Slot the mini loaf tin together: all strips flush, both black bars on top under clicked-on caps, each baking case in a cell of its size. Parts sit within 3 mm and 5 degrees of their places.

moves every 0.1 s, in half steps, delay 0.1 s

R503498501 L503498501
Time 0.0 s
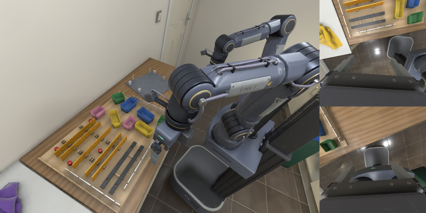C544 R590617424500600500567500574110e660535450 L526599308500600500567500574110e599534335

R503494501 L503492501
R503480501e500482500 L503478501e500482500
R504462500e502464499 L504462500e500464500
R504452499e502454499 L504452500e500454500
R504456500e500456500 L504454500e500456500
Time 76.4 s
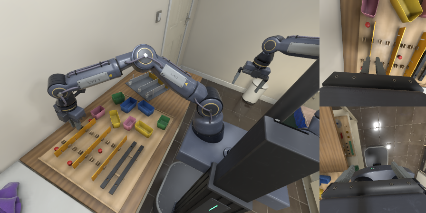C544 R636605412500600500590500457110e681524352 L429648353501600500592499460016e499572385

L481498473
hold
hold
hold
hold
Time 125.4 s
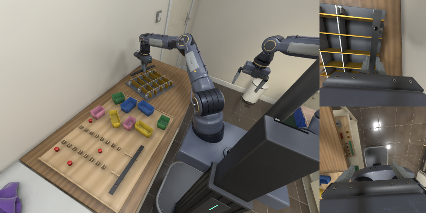C544 R636605412500600500590500457110e681524352 L495654501500600500427500568017e553575449

L491504505
L497508499
L501506497
L501506497
L504502499
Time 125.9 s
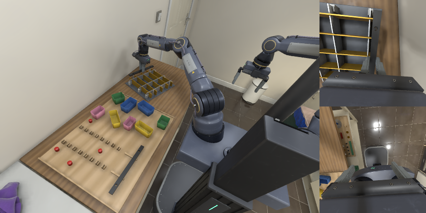C544 R636605412500600500590500457110e681524352 L493656502500600500427500568017e549580449

L504500499
L504500499
L501502497
hold
hold
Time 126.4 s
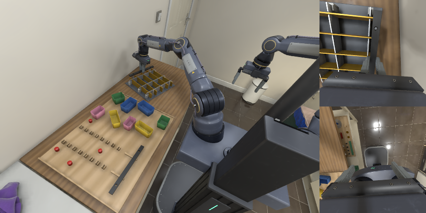C544 R636605412500600500590500457110e681524352 L494657503500600500427500568017e549580450

L501498497
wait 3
L501504497
L501510497
L501512497
L501512497
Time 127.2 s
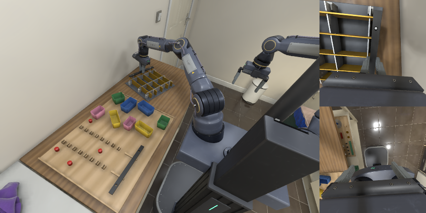C544 R636605412500600500590500457110e681524352 L494659503500600500427500568017e549581450

L501510497
L501506497
hold
hold
L501500497500500500513
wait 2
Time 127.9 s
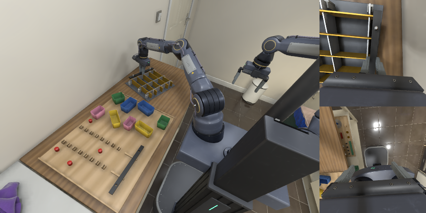C544 R636605412500600500590500457110e681524352 L494661503500600500427500568017e549582450

hold
hold
L500500496
L500492496
L500480496
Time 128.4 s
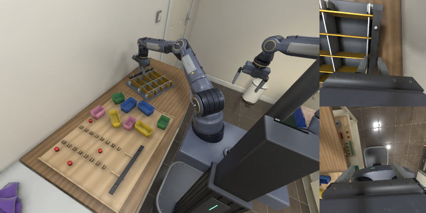C544 R636605412500600500590500457110e681524352 L494661503500600500427500569030e549583450

L501454491
L501430480500498500500
L500428453500496500503
L501456418500494500500
L501482395500494500500e535426474
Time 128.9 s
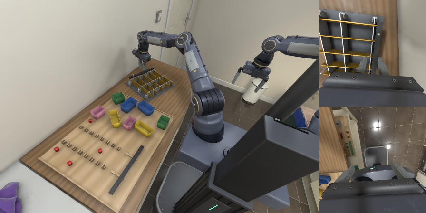C544 R636605412500600500590500457110e681524352 L493648494500600500425500567033e553569446

L501494384500496500500e530432472
L502496386500496500500
L501498384500494500500
L501498382498494501500
L500498387498496501500
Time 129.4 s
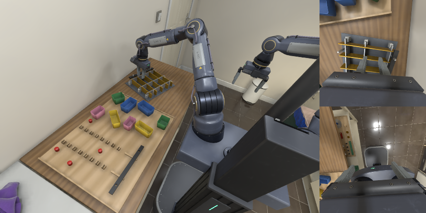C544 R636605412500600500590500457110e681524352 L494648464500600501422500563033e557551437

L500498387498496501500
L500498387500494500500
L500498385500494500500
L500498387499496498500
L500498387497496499500e487474460
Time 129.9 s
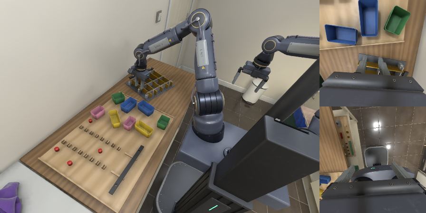C544 R636605412500600500590500457110e681524352 L494648435500600501420500560033e554540424

L500498387498494501500e486476458
L502498386500494500500e481476456
L500496387500494500500
L500498385
L500498385500496500500
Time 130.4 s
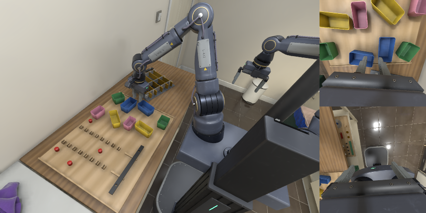C544 R636605412500600500590500457110e681524352 L494648408500600500417500556033e551535415

L500498387500494500500
L500498387498494501500
L501498389498494501500
L502500390
L501500389500496500500
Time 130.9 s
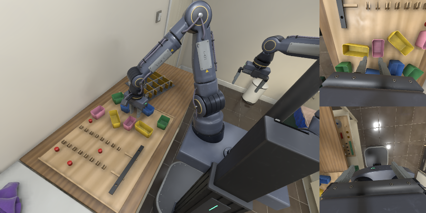C544 R636605412500600500590500457110e681524352 L494647379500600500415500552033e544533404

L501498389500494500500
L500498385500494500500
L500498385500496500500
L502498386498496501500
L501498384498494501500
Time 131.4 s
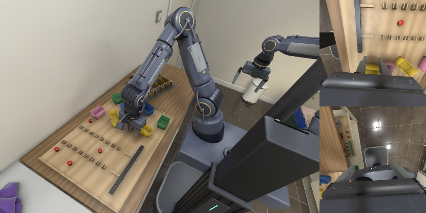C544 R636605412500600500590500457110e681524352 L494648350500600501413500549033e530539401

L501500389500494500500
L500500391500494500500
L503498411
L503498439498498501500
L503498467
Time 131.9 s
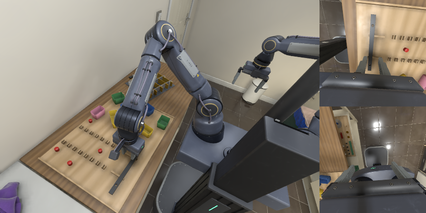C544 R636605412500600500590500457110e681524352 L494648324500600501411500545033e514550390

L501498487
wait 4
L502500499
L503500501
hold
hold
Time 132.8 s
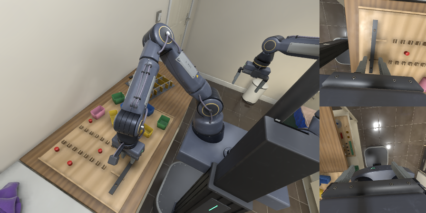C544 R636605412500600500590500457110e681524352 L494648321500600500411500545033e512551387

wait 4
L502510499
L502526499
L502550499
L502568499e467544491
L503574501
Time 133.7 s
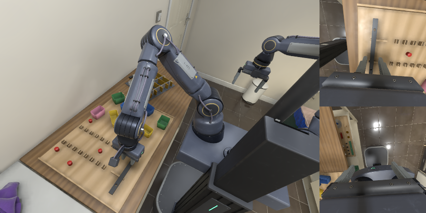C544 R636605412500600500590500457110e681524352 L494653321500600500411500545033e509554386

L502566499
L504548499
L502530499
L502514499
hold
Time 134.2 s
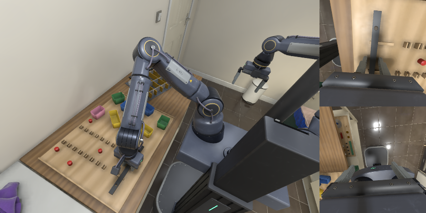C544 R636605412500600500590500457110e681524352 L495668321500600500411500545033e503563384

hold
hold
L502498499500498500467
hold
hold
hold
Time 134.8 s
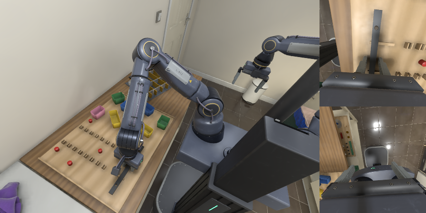C544 R636605412500600500590500457110e681524352 L495669321500600500410500544033e503564384

hold
hold
hold
hold
L499490498
L499476498
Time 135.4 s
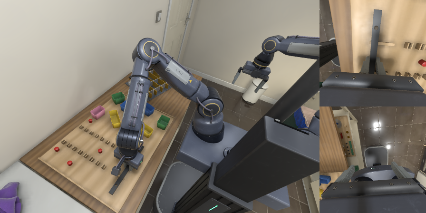C544 R636605412500600500590500457110e681524352 L495669321500600500410500544017e503564384

L500450500500502500500
L503420503
L503414526500502500500
L502438568500504500500
L502468602502508499500
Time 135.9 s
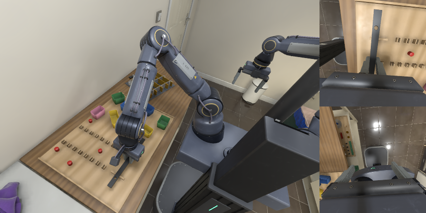C544 R636605412500600500590500457110e681524352 L495653325500600499411500546017e509554388

L502488614502508499500
L503496616500506500500
L504498614500506500500e567462541
L507498615500506500500
L509500614502506499500
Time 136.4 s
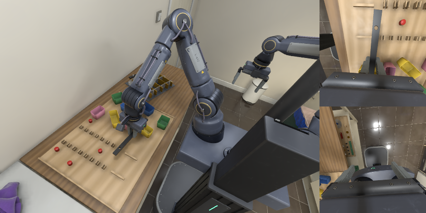C544 R636605412500600500590500457110e681524352 L495651355500600499414500551017e528541402

L512500617502506499500
L517498615500506500500
L523498613501506502500
L527498612503508501500
L532498614502508499500e545488513
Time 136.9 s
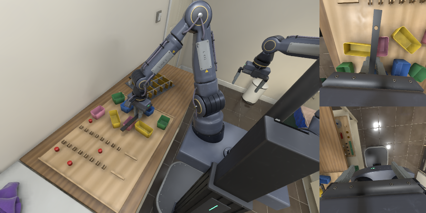C544 R636605412500600500590500457110e681524352 L499651388499600500417500556017e546531404

L538498612500508500500e547494523
L545500609500508500500e548498527
L550500605502508499500e549500529
L555498601502508499500
L559498602502506499500
